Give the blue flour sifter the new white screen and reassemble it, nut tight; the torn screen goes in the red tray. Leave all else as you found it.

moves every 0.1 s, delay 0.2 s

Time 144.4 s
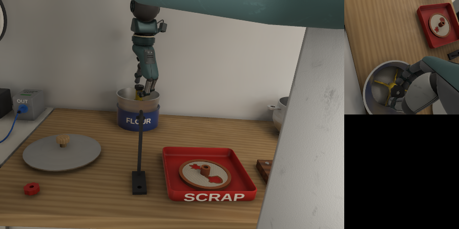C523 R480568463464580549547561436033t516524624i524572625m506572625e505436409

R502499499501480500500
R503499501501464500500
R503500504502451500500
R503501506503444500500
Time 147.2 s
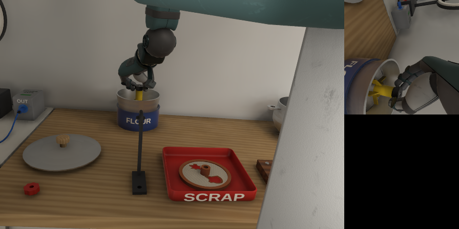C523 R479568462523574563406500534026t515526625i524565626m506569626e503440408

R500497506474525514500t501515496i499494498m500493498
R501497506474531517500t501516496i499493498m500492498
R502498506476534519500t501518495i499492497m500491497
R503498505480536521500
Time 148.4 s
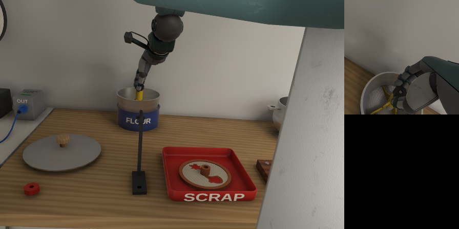C523 R479568464467594501500499600021t512530624i524564625m507569625e510435410

R507504496505517524500t508518494i499491497m499486495
R506504497504510515500
hold
R504502498
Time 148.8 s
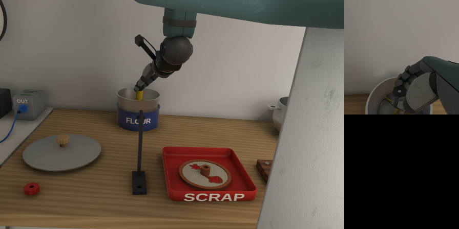C523 R480568463436573524534500594022t512530624i524565625m507569625e510444413

hold
Rt504516495i498492498m498488496
R503501499498497494500t502507498i499497499m499494498
R502500501495493486500t500499500i500501500m500501500
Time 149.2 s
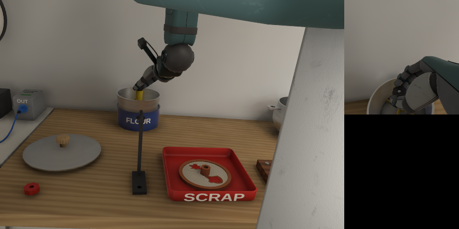C523 R480568464432568527537499593021t515530624i525564625m507569625e511447413

R500499502494484475500t500498500i500503500m501503500
R498498503494475466500t499496500i500504500m501505500
R495497503497467463500t499494500i499507500m500506500
R494497502500463464500t498496500i499504500m499500500
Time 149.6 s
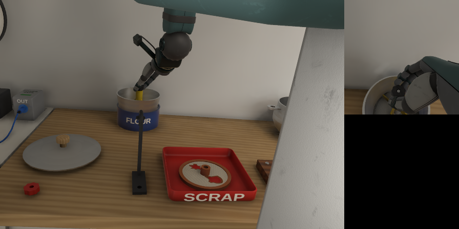C523 R480568464448584513523499597027t517527624i525567625m507570625e511441412

R494498500505460467500t499497500
R494499499509458470500
R495499497514458473500
R496500496517459475500t500502500i499498500m500498500
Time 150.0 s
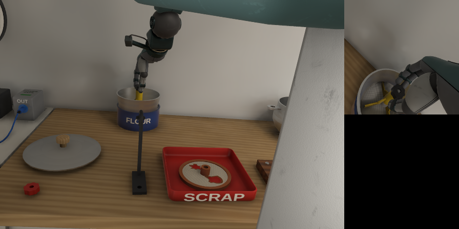C523 R480568464492600498470499595034t515522624i524572625m506572625e510434410

R497501495517465479500t500505500i499495500m500495500
R498502496515474485500
R499501498510485492500t500504500i500495500m500495500
Rt500504500i500495500m500498500
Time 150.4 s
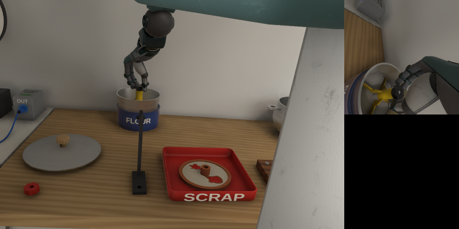C523 R480568463520595523425500566029t515525624i524569625m506568625e507434408

Rt500501500i500499500
Rt501510498i499496499m500496498
R500500500497504502500t501517495i499493498m500492497
R500500501493509505500t502520493i499491497m500491496
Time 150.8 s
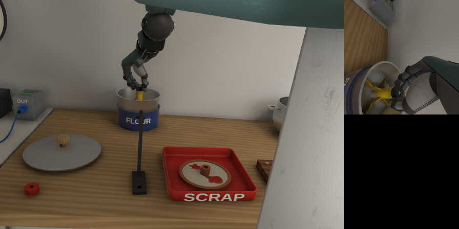C523 R480568464523592531420500560025t515526625i524566626m506566626e506434408

R501499503489518510500t502519494
R502498504486526515500t503520494i499490497m499489496
R503498504485531518500
R504499503486533519500t507521494
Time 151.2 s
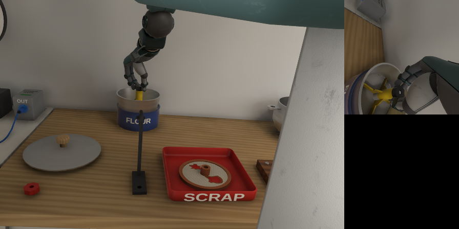C523 R480568464517597517431499573022t513528624i524565625m507566625e506434408

R505499503489533521500
R506500502492532522500
R505500501494528519500
R505500500496521515500t510520494
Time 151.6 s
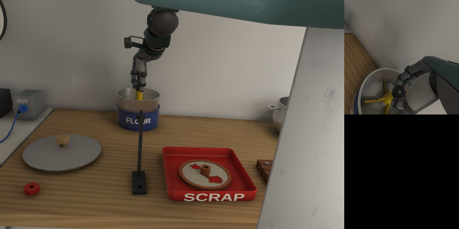C523 R480568464491600498470499596021t511529624i525563625m506566625e509434409

R504501500498512509500
R503500500500505504500
Rt512520494m500488496
hold
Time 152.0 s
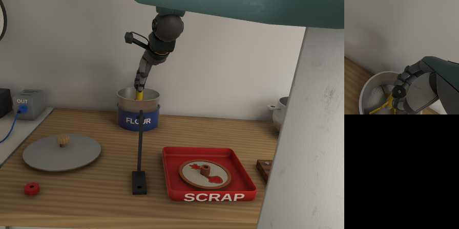C523 R480568464472596499495500600021t510529624i525563625m506567625e510435410

hold
Rt513520493i497491497m499487495
Rt509513496i498494498m499491497
Rt502503500i499499500m500498500
R502499501t500498500i500501500m500501500
R502498501t500496500i500504500m500503500
R502495501t501493500i500507500m500506500
R502485500t503491500i499510499m500508499
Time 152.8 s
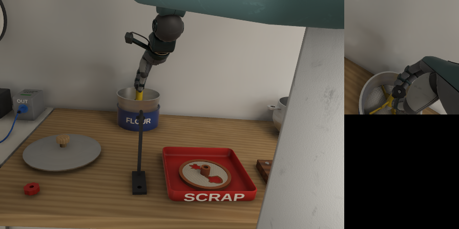C523 R480568464472596499495499600024t510528624i525565625m506568626e510435410

R502473497501500500500t504492501i499508500m500507500
R504458492503499501500t504496501m500503500
R507447486506499502500t502496500i500504500m500503500
R512444477510498503500t501497500i500503500
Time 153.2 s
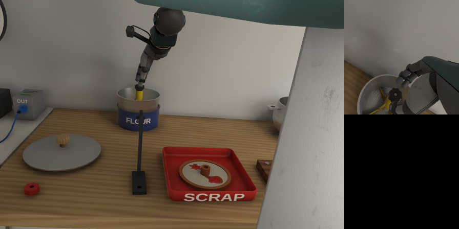C523 R481562464472596500495499600041t512519624i524574625m506575625e511429409

R517449467514497503500t501497500i500503500m500503500
R521459457518496503500
R523473453521496504500
R523491454521497504500
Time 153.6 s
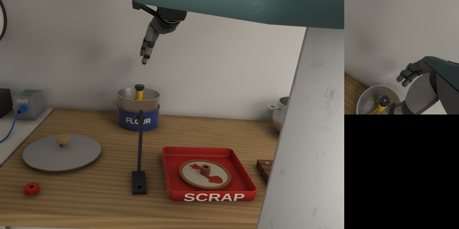C523 R485541455469594512493485599048t514515624i524578625m506578625e515411400

R520505460517497503500
R512516473511498502500
R506519485507499501500
R503513494
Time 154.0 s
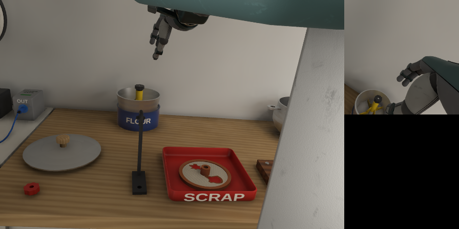C523 R493534438465587535489459590049t515515624i524579625m506579625e515413401

hold
hold
hold
hold
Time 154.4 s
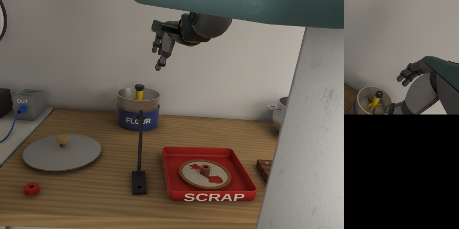C523 R495539434464584541489453588050t515515624i524579625m506579625e513423406

hold
hold
hold
hold
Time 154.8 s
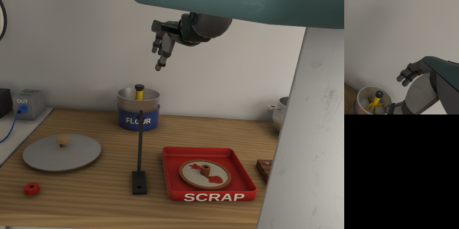C523 R495539434464584540489453588050t515515624i524579625m506579625e513423406

hold
hold
hold
hold
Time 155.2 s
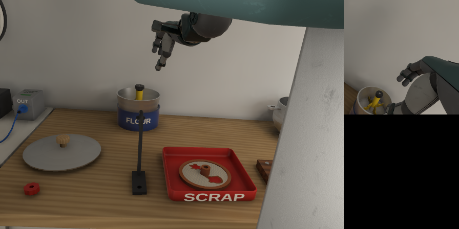C523 R495539434464584540489453588050t515515624i524579625m506579625e513422406

done
